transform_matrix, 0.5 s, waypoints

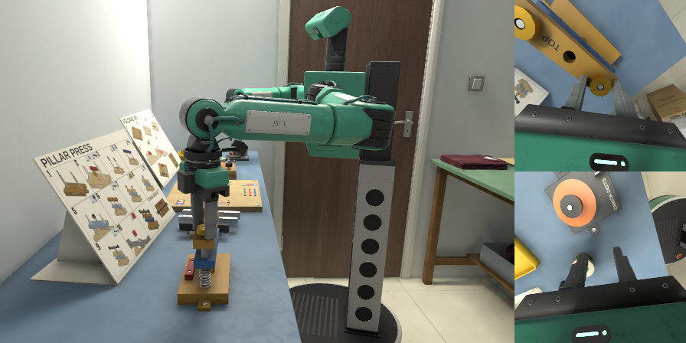R 526 -336 120, -1 0 -100, -100 4 1, 40. L 250 855 148, -1 0 -100, -74 67 0, 41. Base. Camera 5 1505 431, 21 -95 -24, -98 -22 2
right matrix: -0.040 -0.999 -0.014 0.526 -0.999 0.040 0.003 -0.336 -0.002 0.014 -1.000 0.120; gripper: 0.040
left matrix: -0.675 -0.738 -0.005 0.250 -0.738 0.675 -0.001 0.855 0.005 0.003 -1.000 0.148; gripper: 0.041
base: 0.000 0.000 0.000

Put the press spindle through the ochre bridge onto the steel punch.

right matrix: -0.036 -0.999 -0.018 0.526 -0.999 0.036 -0.006 -0.336 0.006 0.018 -1.000 0.120
left matrix: -0.675 -0.738 -0.005 0.250 -0.738 0.675 -0.001 0.850 0.005 0.003 -1.000 0.168
base: 0.000 0.000 -0.001
